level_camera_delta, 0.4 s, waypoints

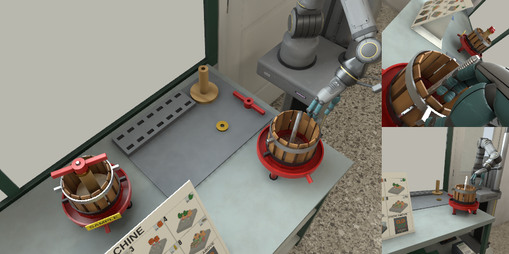R 337 822 640, -5 100 -7, -92 -7 -38, 33, tips 12 17 104, 20 62 105, 5 62 105. Base. Camera 1024, -5 80 59, 100 6 0

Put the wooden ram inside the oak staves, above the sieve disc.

R500475500500500500500t500500500i500500500m500500500 B500500500
